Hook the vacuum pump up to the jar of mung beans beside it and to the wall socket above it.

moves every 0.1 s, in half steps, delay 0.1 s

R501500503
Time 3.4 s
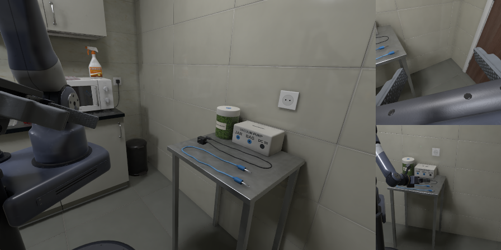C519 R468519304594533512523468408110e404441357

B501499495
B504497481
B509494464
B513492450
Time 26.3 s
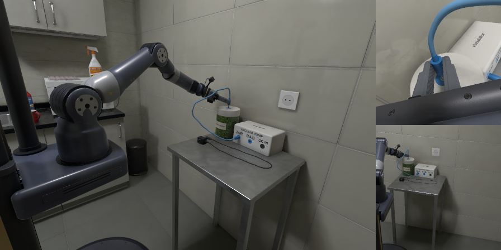C519 R561550504593534486486499401016e464493450

R500536498
R500542498
R500534498
hold
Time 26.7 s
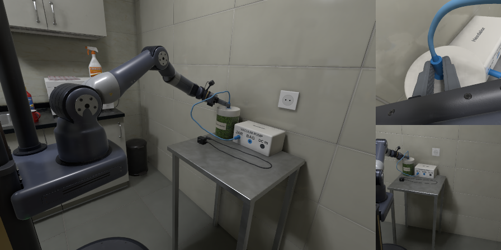C519 R561553504593534486486500401016e464495451

hold
hold
hold
hold
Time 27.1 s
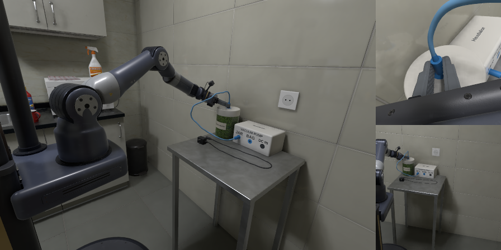C519 R561553504593534486486500401016e464495451

hold
R502508498500500504500
R502494500500500500500
R502492500
hold
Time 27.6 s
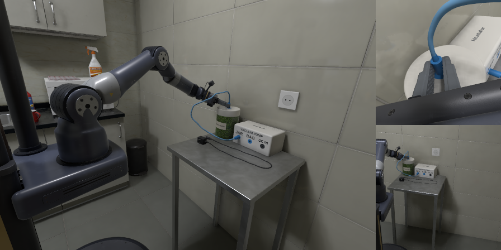C519 R561553504593534486485499401016e464494451

hold
R502492500500500500516
hold
hold
hold
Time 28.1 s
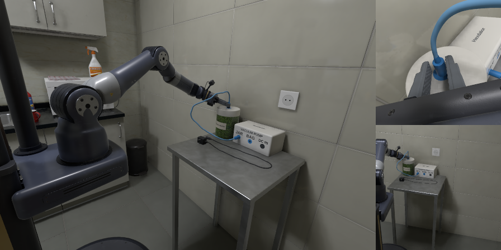C519 R561553505593534486485499401029e464494451

hold
hold
R486492498
R470482500
R448466503502502500500
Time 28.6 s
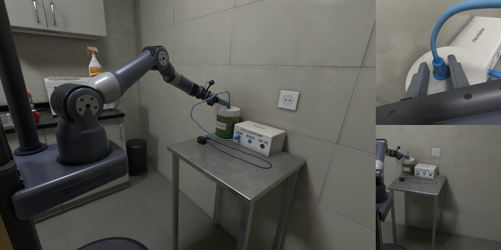C519 R559552505593534486485499401032e462492451

R434450501506506504500
R440430489518518516500
R462418473528530526500
R483420464535532533500
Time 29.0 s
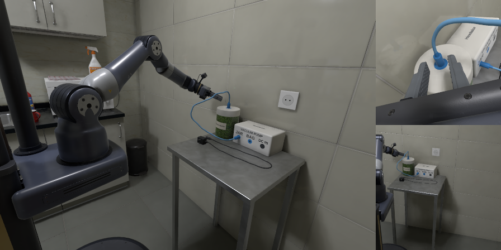C519 R548542505590540483479505402032e456483449

R497428460537532539504
R505440454537528543500
R507452448537524545508
R509468438535522547500
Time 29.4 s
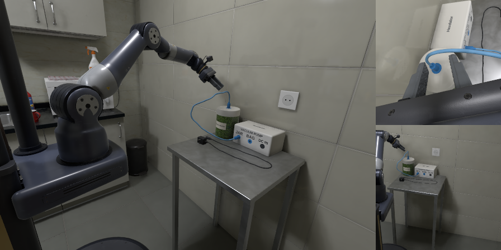C519 R546527496570568479454520413036e458474440

R511486430531518550507
R511508428529514552500
R507526434529512554503
R503542444529510556500
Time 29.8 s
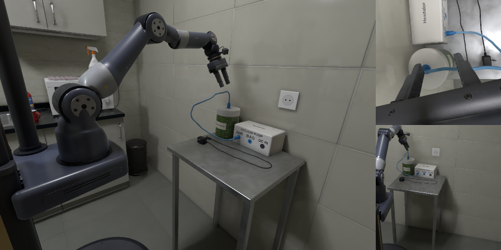C519 R549523482538592491436519426051e466470429

R501554456531506556500
R497566466533500554500
R492576476533498552500
R484584488529498544500
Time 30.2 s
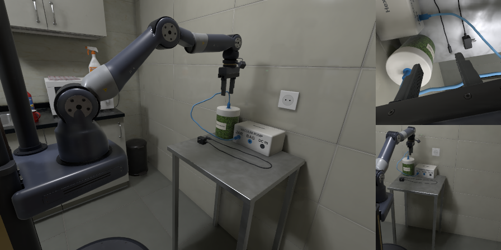C519 R549537472493599515428505431054e482479419

R480588498525498534500
R476586508518500524500
R474584514514500516500
R472578522508500508500
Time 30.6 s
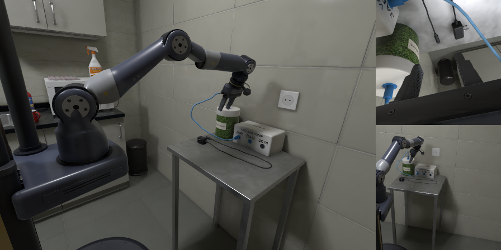C519 R545556472471591530428500431054e489487418

R472578524
R470578528
R470580526
R470576526
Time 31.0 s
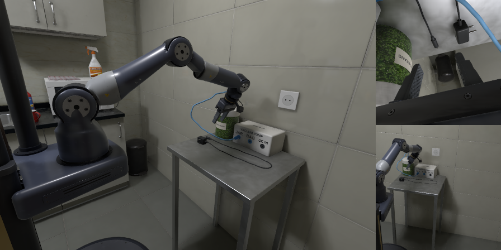C519 R539574478468589533428500431054e489492422

R472570524
R478552520
R486534512
R494514504
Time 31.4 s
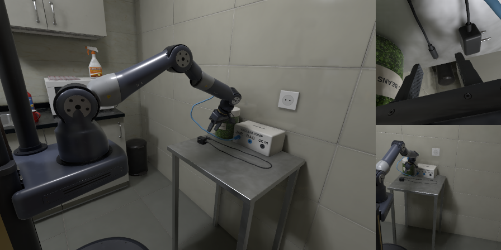C519 R534588484468589532428499431054e489496426

hold
R498498500
hold
hold
